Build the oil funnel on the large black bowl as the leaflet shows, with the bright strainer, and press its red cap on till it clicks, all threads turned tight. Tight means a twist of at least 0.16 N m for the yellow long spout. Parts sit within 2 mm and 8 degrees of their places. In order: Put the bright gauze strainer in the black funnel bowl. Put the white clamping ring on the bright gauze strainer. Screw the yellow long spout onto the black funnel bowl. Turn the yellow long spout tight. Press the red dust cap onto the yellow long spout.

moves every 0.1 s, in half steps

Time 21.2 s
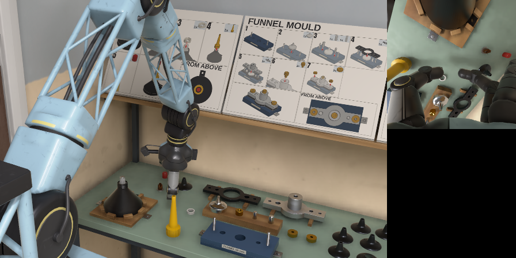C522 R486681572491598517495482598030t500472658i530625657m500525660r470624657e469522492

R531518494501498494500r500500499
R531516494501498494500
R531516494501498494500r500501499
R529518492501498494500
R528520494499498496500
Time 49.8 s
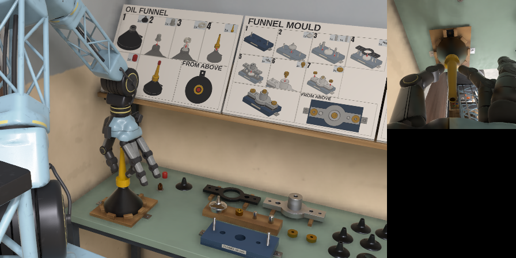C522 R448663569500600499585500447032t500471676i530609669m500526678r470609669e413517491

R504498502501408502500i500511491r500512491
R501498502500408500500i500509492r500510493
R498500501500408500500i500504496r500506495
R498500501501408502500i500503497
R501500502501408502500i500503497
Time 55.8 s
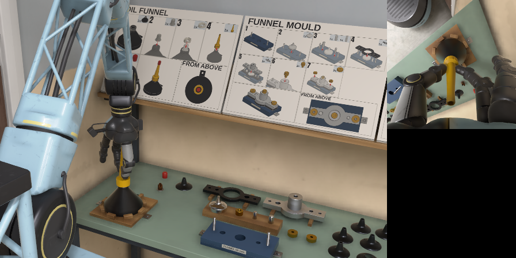C522 R448664570499600500461500592016t500478675i530598675m500518677r470594676e451514488

R503502500500594500500
R503502500499594498500
R500502500499592498500
R502502499500592500500
R503502498500594500500
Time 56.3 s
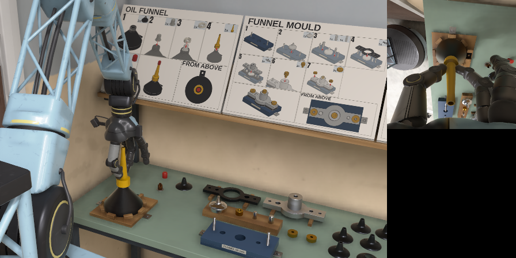C522 R449664570499600500547500588016t500478675i530596676m500518677r470594676e440513489

R503502498497594500500
R502502499497594500500
R500502500500594500500
R500502497500594500500
R500502497499594498500
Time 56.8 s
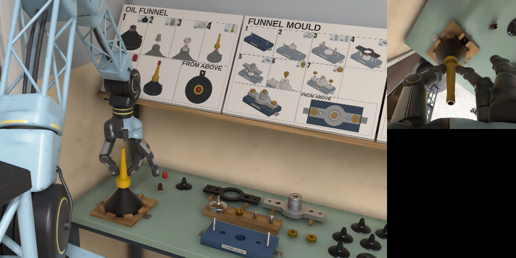C522 R449664570499600500598501518016t500478675i530596676m500518677r470594676e429514490

R499502498499594498500
R499502498499594498500
R500500497500594500500
R499500498500594500500
R499500498499594498500
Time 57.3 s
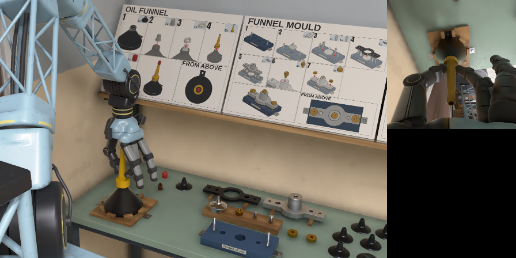C522 R449664569499600500576501434016t500478675i530596676m500518677r470594676e417516491

R499502498499592498500
R499502498500590500500
R499500498500574500500e451518508
R500500500500552500500
R498500501500528500500
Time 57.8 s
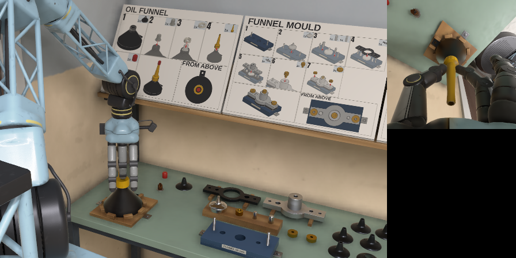C522 R449664569499600500516500401016t500478675i530596676m500518677r470594676e405520493

hold
Rt500519493i500498501m500474488r500500501
Rt500513496i500497501m500482493r500498501
Rt500508497m500490496r500498501
Rt500503499i500501500m500496499r500499500
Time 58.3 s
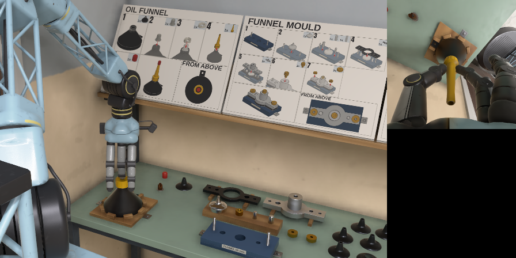C522 R449664569499600500508500400018t500478676i530593677m500519678r470593677e405520493

R500498500500498500500t500500499m500499500r500501499
Rt500499500i500502499m500499500
R500498500500494500500m500500499
R500500500500474500500t500499500
R502500499500452500500t500498499i500503499m500503499r500503499
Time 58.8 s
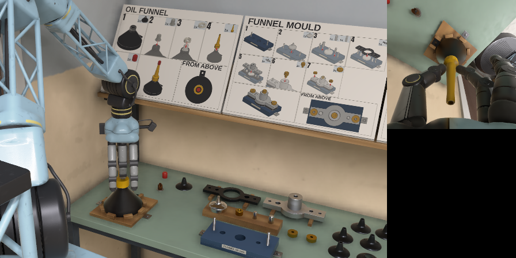C522 R449664569499600500517500402021t500476676i530595676m500520678r470594676e406520493

R502500499500430500500t500495500i500511494m500506500r500511495
R503498500500412500500t500495500i500520489m500507500r500516491
R503498500501406502500t500497500i500520488m500504500r500520488
R503500500501406502500t500499500i500517488m500502500r500519488
R500500500501406502500i500511492r500514490
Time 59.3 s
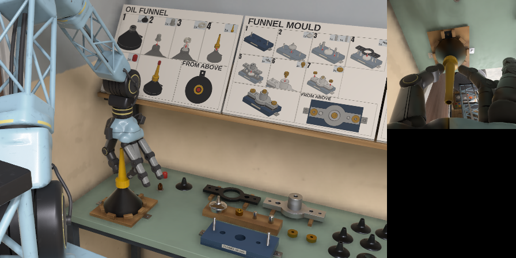C522 R449664569499600500587500451032t500471676i530619662m500526677r470619662e417516492

R500500500500404500500i500507494r500508493
R501500502500404500500r500503497
R501498502501406502500i500502498r500505496
R501498502501406502500r500505496
R500500500501406502500r500505496
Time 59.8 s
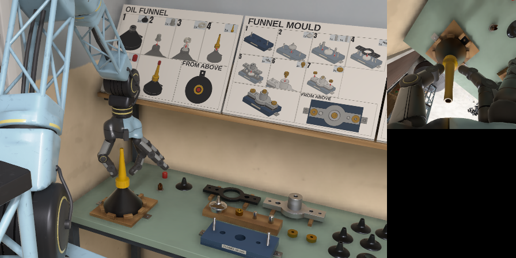C522 R449664570500600500592501539032t500471676i530624657m500526677r470623658e429514490

R498500501501406502500
R498500501501406502500
R500500500500406500500
R500500500500406500500
R498500501501406502500
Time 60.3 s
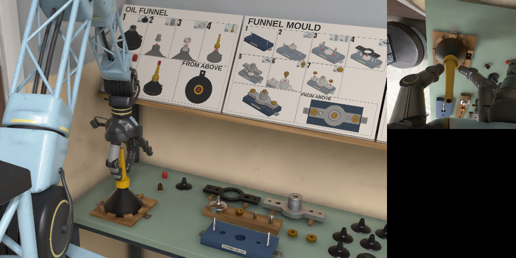C522 R449664570500600500527500596032t500471676i530624657m500526677r470625657e440513489

R500498500501406502500
R500500500500406500500
R499500498500406500500
R499500498501406502500
R499500498501406502500
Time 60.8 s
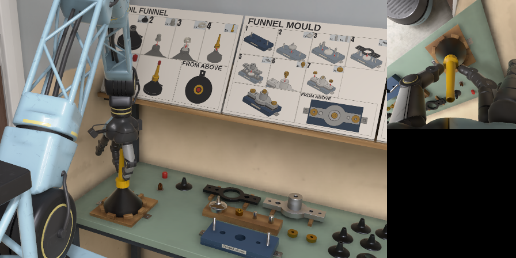C522 R448664570499600500448500586032t500471676i530624657m500526677r470625657e452514488

R499500498500406500500
R499500498500406500500
R500500497500406500500
R500500497500406500500
R499500498501406502500
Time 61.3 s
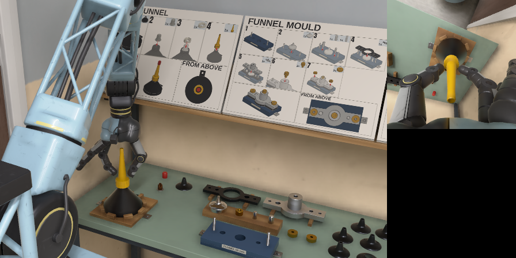C522 R448664569500600500401500513032t500471676i530624657m500526677r470625657e464516486

R500502500500406503500
R502500499500406500500
R502500499500406500500
R500500497501406502500
R503500498501406502500
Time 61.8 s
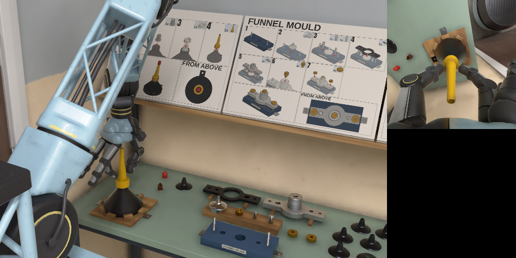C522 R449664569499600500435499424032t500471676i530624657m500526677r470625657e477520485

R502500499500406500500
R500502500500406500500
R500502500501406502500
R503500498501408502500
R502500499500426500500
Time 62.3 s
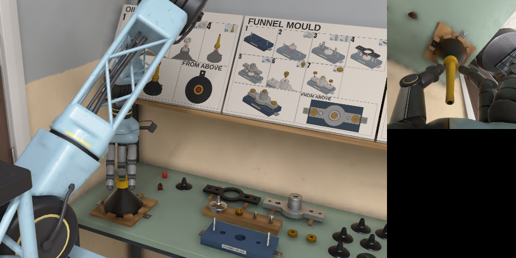C522 R449664569499600500510500401032t500471676i530624657m500526677r470625657e489527484

R500500500500448500500
R498500501500472500500e522516498
R502500499
hold
hold
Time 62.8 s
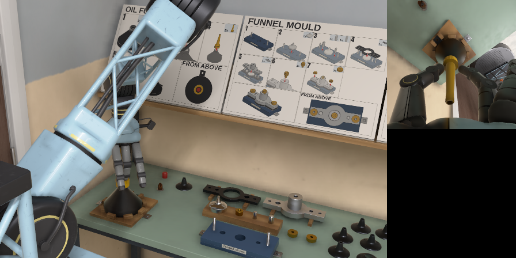C522 R449664569500600500535500406032t500471676i530624657m500526677r470625657e494530484

Rt500501500
Rt500504500m500496500
R499500498500502500500
R499500498500504500500t500504500
R500500500500506500500t500504500m500496500
R500500500500510500500t500504500
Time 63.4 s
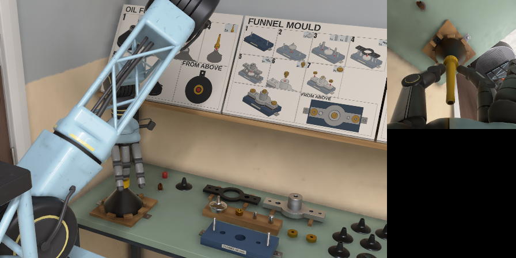C522 R449664569499600500532500405024t500475676i530624657m500522677r470625657e493530484

R500500500500528500500t500499500m500496500
R499500498500548500500m500496500
R499500498500570500500t500501500m500499500
R498500501500588500500t500510497i500497503m500490496r500497503
R498500501500594500500t500518494i500493506m500479491r500493506
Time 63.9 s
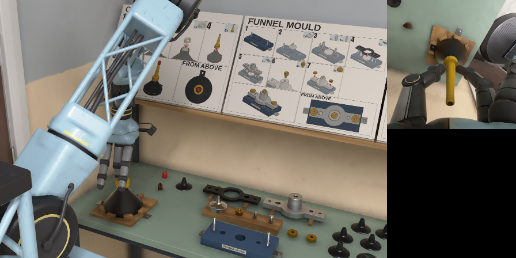C522 R449665569499600500480500402020t500476676i530624657m500519678r470625657e486525485

R498500501499594498500t500522491i500493506m500472486r500493506
R500500500499594498500i500492506m500472487r500492506
R498500501500594500500i500492506m500471487r500492506
R498498501500594500500i500492506r500492506
R500500500500594500500i500492505r500492505
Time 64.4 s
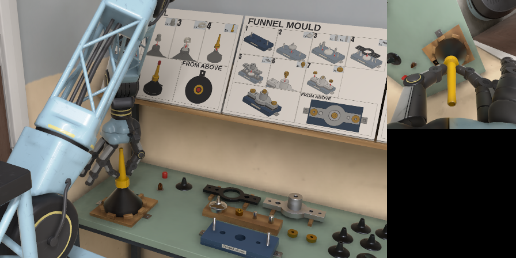C522 R448665569499600500411499455016t500479675i530613666m500518677r470613666e473519486

R500500500499594498500i500492505r500492505
R500500500497594500500i500492505r500492505
R500500503500594500500i500492505r500492505
R501498502500594500500i500492504r500493504
R501500502499594498500
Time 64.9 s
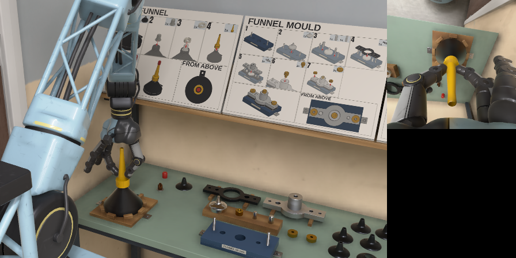C522 R448665570499600500409499542016t500479675i530601674m500518677r470601674e461515487

R501500502499594498500
R501500502499594498500i500496502r500498501
R503500500500594500500
R503500500500594500500
R502500499499594498500
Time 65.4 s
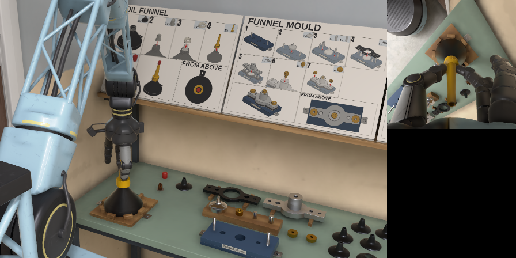C522 R449665570499600500476499597016t500479675i530595676m500518677r470598675e450514488

R500502500497594500500
R500500500499594498500
R503500498499594498500
R502500499500594500500
R502500499500594500500
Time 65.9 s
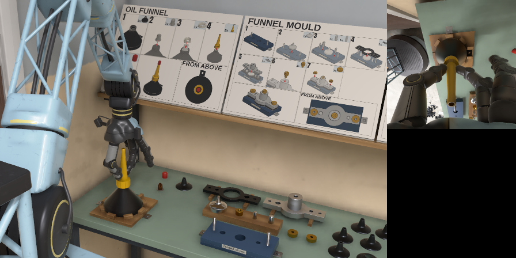C522 R449665570499600500553501585016t500479675i530594677m500518677r470598675e438513489

R502500499499594498500
R500502497497594500500
R499502498500594500500
R502500499500594500500
R500500497499594498500
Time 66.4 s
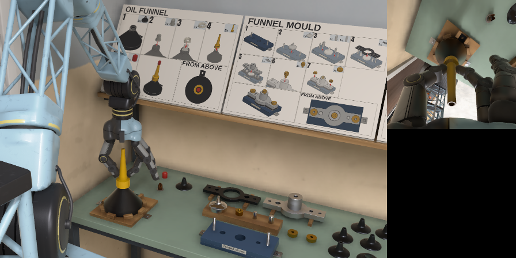C522 R449665569499600500600501502016t500479675i530594677m500518677r470598675e427514491

R499502498499594498500
R499502498500594500500
R500500497500594500500
R499500498499594498500
R497500500499594498500
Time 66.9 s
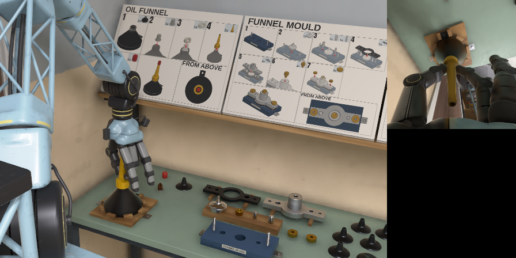C522 R449665569499600500564500423016t500479675i530594677m500518677r470598675e415517492

R498500501500588500500
R502500499500568500500
R502500499500546500500
R500500500500536500500
R498500501500534500500
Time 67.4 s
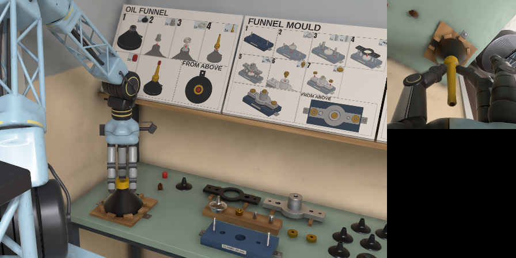C522 R449665569499600500510500400016t500479675i530594677m500518677r470598675e407520493

R500500500500534500500
R499500498500534500500
R500500500500534500500
R498500501500532500500
R500500500500520500500
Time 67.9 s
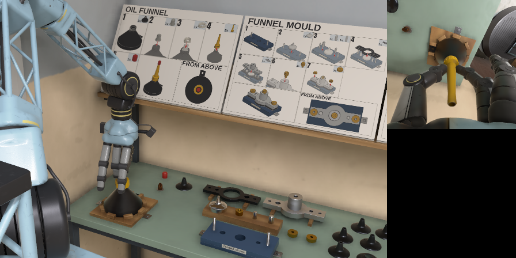C522 R449665569499600500478500402016t500479675i530594677m500518677r470598675e402522494

hold
hold
hold
R500500500500500500500t500510496m500485494
R500500500500498500500t500499500m500499500
Rm500501500
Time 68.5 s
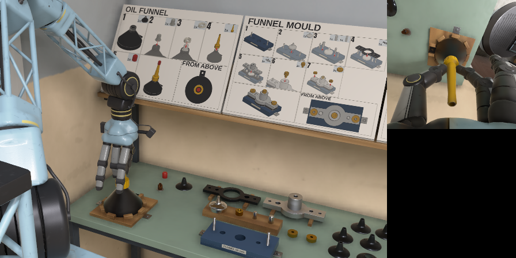C522 R449665569499600500476500403018t500478675i530594677m500519677r470598675e402522494

hold
R500500500500502500500t500500499m500501500
Rt500499500
Rt500495500i500502499m500505500r500502499
Rt500490500i500516491m500510500r500514492
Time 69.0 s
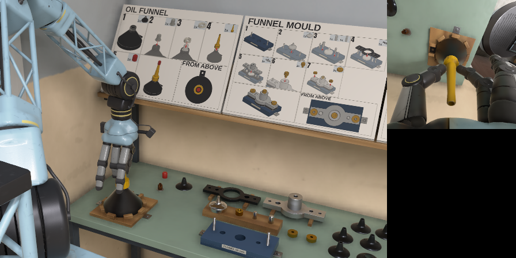C522 R449666569499600500476500403023t500475675i530594677m500521678r470598675e402522494

Rt500487500i500519489m500513500r500516490
Rt500490500i500519488r500515490
Ri500515489r500512491
R504498499500498500500t500503500i500513490m500497500r500512490
R513498497503494500500
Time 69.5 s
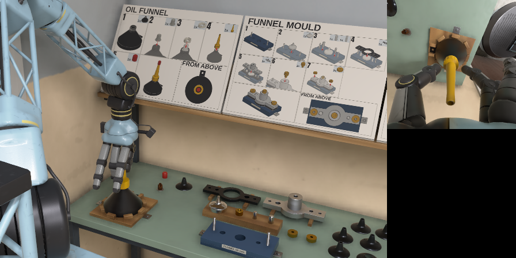C522 R449665569499600500476500403046t500464675i530619661m500533678r470619662e402522494

R527496499506488501500
R544496504510478500500t500504500m500496500
R555500513514468499500t500502500m500496500
R560510525519456495500t500499501m500501501
R558518539523448490500t500501501m500500501
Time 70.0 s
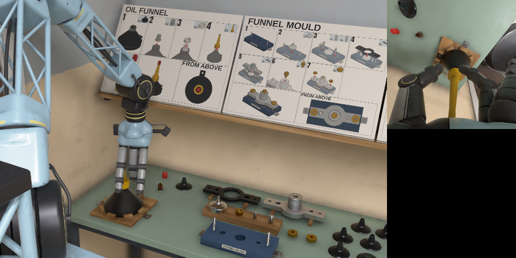C522 R460666572499599510502510401035t500469675i530624657m500527678r470624657e414519494

R547522550525446486500t500506499i500498502m500491498r500498503
R537524557524448482500t500501500i500500501m500499500r500500501
R531526559524450479500t500501500i500501499r500501500
R525528562522450476500i500501499
R521528562519450472500i500501499
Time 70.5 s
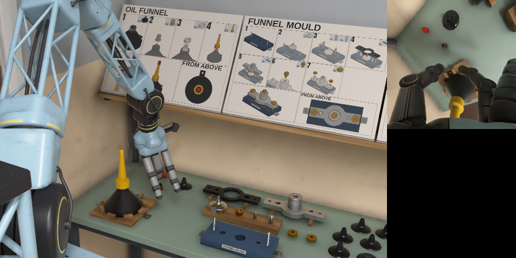C522 R470672586505596529547524415032t500471676i530623658m500526678r470624657e431521498

R515528565519450470500i500503497
R513528566520450467500i500503497
R513526566519452465500
R510524565517454464500i500503497
R509522564516456462500
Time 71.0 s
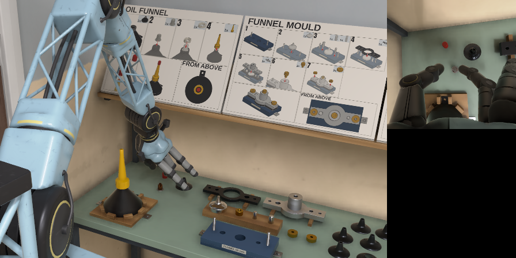C522 R475680606515585550588512454034t500470676i530622659m500527678r470625657e445528504

R509522557513462465500
R507520548511468469500
R502520539510474474500
R502518529508482481500
R502516516504490489500
